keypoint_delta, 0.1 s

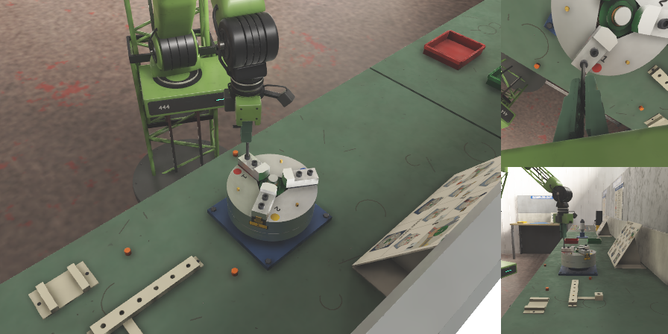R 6 652 711, 0 100 -1, 8 -1 -100, 5. Base. Camera 838, 2 72 70, 100 -2 0

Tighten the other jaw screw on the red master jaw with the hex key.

R501500500507500496492500508 B500500500
